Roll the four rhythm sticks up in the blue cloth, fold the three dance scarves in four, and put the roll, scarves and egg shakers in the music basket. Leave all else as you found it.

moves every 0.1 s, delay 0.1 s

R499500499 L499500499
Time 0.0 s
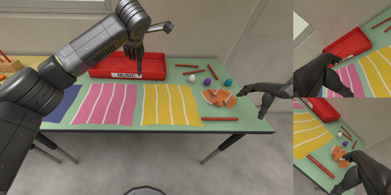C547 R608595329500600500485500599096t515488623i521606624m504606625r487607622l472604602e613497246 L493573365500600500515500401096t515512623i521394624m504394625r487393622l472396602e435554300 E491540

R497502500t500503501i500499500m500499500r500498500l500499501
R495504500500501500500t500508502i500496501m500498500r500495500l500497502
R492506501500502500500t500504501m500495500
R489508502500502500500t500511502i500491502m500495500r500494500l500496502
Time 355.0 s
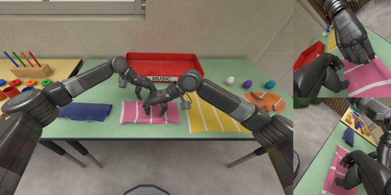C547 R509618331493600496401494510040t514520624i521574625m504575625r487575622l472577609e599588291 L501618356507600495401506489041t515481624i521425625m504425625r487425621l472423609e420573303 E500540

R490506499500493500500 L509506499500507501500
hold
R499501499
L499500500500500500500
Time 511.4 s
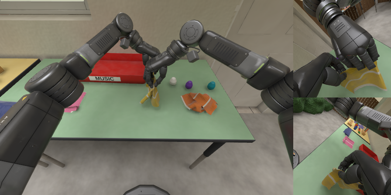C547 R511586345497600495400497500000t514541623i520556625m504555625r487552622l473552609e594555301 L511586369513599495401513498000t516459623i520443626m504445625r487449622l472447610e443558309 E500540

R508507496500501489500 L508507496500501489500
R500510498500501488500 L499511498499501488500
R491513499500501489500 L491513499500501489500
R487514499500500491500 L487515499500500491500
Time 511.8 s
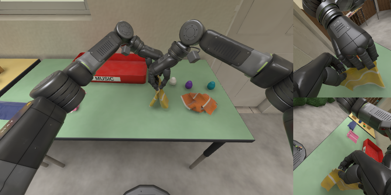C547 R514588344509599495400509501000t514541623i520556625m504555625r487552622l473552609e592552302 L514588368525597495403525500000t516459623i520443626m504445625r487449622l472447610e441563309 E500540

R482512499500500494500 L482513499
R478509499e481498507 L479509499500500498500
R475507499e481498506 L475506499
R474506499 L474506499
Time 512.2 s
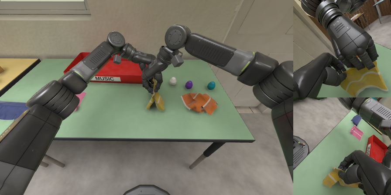C547 R507594344518598494402518501000t514541623i520556625m504555625r487552622l473552609e583551305 L507594368533594495406533500000t516459623i520443626m504445625r487449622l472447610e432570307 E500540

R474508499 L474508499
R475510499 L476510499
R478511499 L478511499e486504496
R479513499 L479513499e487504496
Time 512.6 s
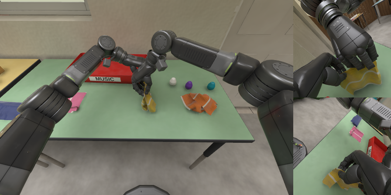C547 R498597344518598494402518501000t514541623i520556625m504555625r487552622l473552609e577553307 L498597368533594495406533500000t516459623i520443626m504445625r487449622l472447610e427572305 E500540

R480515499 L480515499e489506496
R481516500 L480516499e490507496
R481516499 L481516499
R480517499 L480517499
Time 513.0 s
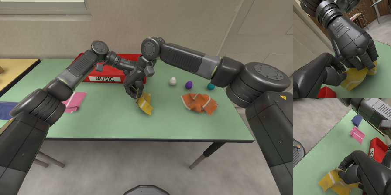C547 R489602344518598494402518501000t514541623i520556625m504555625r487552622l473552609e570555309 L489602368533594495406533500000t516459623i520443626m504445625r487449622l472447610e422574304 E500540

R481517499 L481517499
R482517500500500501500 L481517500
R483517499 L483517500
R483518499501500501500e485507500 L483518499500500501500
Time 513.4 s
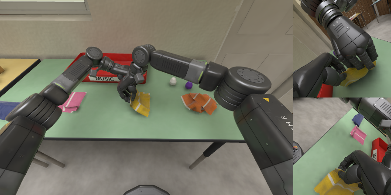C547 R481610344518598494402518501000t514541623i520556625m504555625r487552622l473552609e561560309 L480610368533594495406533500000t516459623i520443626m504445625r487449622l472447610e419578301 E500540

R482517499501500501500e484506500 L482517499
R481517499 L482517499500500501500
R482517499500500501500 L482517499500500501500
R482516500 L482516499
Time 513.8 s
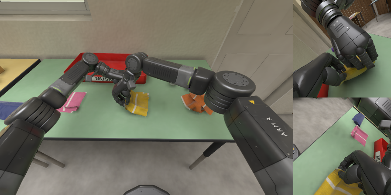C547 R474616344517598494401517501000t514541623i520556625m504555625r487552622l473552609e556562309 L474616368532595494405532500000t516459623i520443626m504445625r487449622l472447610e417580300 E500540

R481516499500500502500 L480515499500500502500
R480515499 L480514499
R481512500 L481512500
R483509499501500501500 L483509500
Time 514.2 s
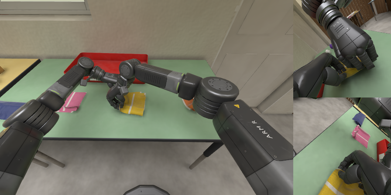C547 R466622344515599494401515501000t514541623i520556625m504555625r487552622l473552609e548566308 L466622368531595495405531500000t516459623i520443626m504445625r487449622l472447610e416581299 E500540

R486506499 L485506499
R489504499 L489504499500500501500
R494502499 L494502499
R498501499
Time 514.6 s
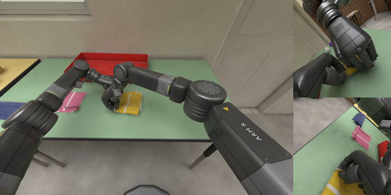C547 R459625344514599494401514501000t514541623i520556625m504555625r487552622l473552609e540568307 L459625368530595494405530500000t516459623i520443626m504445625r487449622l472447610e415581299 E500540

Rt503511496
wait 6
L501500499
hold
hold
hold
hold
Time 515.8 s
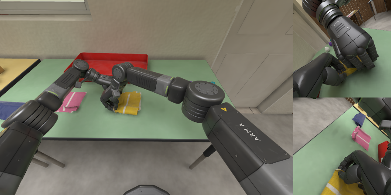C547 R459625344514599495401514501000t514541623i520556625m504555625r487552622l473552609e541568307 L459625368530595494405530500000t516459623i520443626m504445625r487449622l472447610e415581299 E500540

R500500499t503508497i500493497m500498499r500499499l500502500 L500500500t500491497i500507497r500499500l500499500
Rt502502500i500498499m500501500r500503500l499505500 L499499500t500499499i500503498m501499499r500496500l500495500
R499499499t501495501i501502499m500503500r500507499l500505500 L499498499t499505501i500499500m500497500r500493500l500494500
R498498499t501490501i500506500m500507500r500508499l500508500 L498498499t499510501i500494500m500493500r500492500l500489500
R497498499t502492501i500504500m500504500 L498498499t499508501i500495500m500496500r500494500l500494500
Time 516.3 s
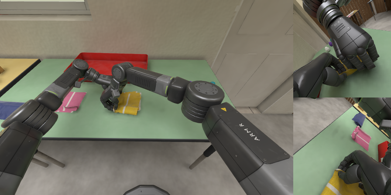C547 R459625344514599495401514501003t514539624i521557625m504557625r487557622l472557609e540568307 L459625368530595494405530500003t515461623i521443625m504443625r487444621l472442610e415581299 E500540

R498498499t501491501i500508501m500507501r500508500l499510500 L498498499t500510501i500492500m500493500r500491500l501493500
R498497499t500497500i500503500m500503500r500504500l500506500 L498497499t500503500i500498500m500498500r500496500l500498500
R498497499t500493500i500508500m500508500r500508500l500509500 L498497499t500506500i500494500m500494500r500492500l500493500
R497496499t500499500i500501500m500502500r500502500l501502500 L498496499t500502500i500498500m500498500r500498500l500497500
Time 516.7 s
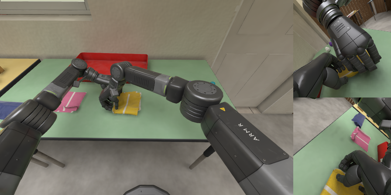C547 R458624344514599495401514501020t515529624i521565625m504565625r487565621l472567609e539567306 L457623368530595494405530500020t515471624i521436625m504436625r487436621l473434610e415580299 E500540

R496495499t500494500i500506500m500506500r500506500l500506500 L496495499t500507500i500493500m500493500r500493500l500492499
R495493499t500498500i500502500m500502500r500502500l500502500 L495493499t500502500i500498500m500498500r500498500l500498499
R496490499t500492500i500507500m500507500r500507500l500507500 L495490499t500507500i500493500m500493500r500493500l500493500
R496488499t500498500i500502500m500502500r500502500l500502500 L497488499t500502500i500498500m500498500r500498500l500498500
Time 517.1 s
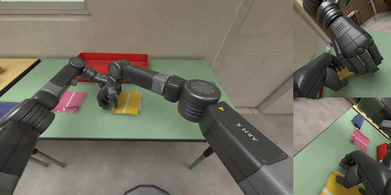C547 R456621344514599494401514501029t515525624i521569625m504569625r487570621l472572609e537567306 L456621368530595494405530500029t515475624i521431625m504431625r487431621l473429609e414580299 E500540

R498487499t500495500i500505500m500505500r500505500l500505500 L498487499t500506500i500495500m500495500r500495500l500494500e495492500
R500488499t500498500i500502500m500502500r500502500l500502500 L500488499t500502500i500498500m500498500r500498500l500498500
R501490500t500497500i500503500m500503500r500503500l500503500e500491501 L500490499t500503500i500497500m500497500r500497500l500497500
R501492500t500498500 L502492499
